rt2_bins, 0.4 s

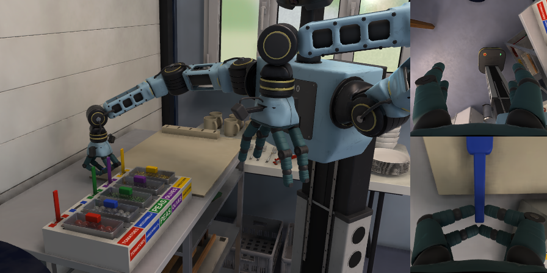R 452 -560 36, -1 0 -100, -64 77 0, 10, tips 19 -11 109, 19 14 109, -19 7 108, -19 -7 108. L 347 220 338, 0 0 -100, 0 -100 0, 112, tips 19 66 131, 19 -66 131, -19 -66 131, -19 66 131. Base. Camera 805 739 619, -49 -81 -32, -86 51 1

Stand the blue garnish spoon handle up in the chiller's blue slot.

0 126 127 133 128 128 128 255 128 127 129 128 128 128 128 129 128 128 127 128 128 128 128 128 128 128 0 128 128 128 128 128 128 128 128 128 128 128 128 128 128 128
